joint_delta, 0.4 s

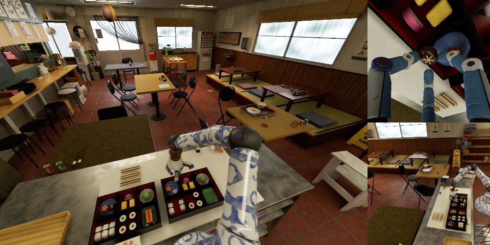R joints 44 52 61 106 -55 55 -69, 523 2 900, 3 3 -100, -35 94 1, 31, tips 0 -25 147, 20 13 147, -19 11 145. Torso joints 554. Base. Camera 24 122 1598, 79 -27 -55, -32 -95 0

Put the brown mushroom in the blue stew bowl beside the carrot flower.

R502510533563464493418486t500503499i498495498m500500500 T499 B500500500
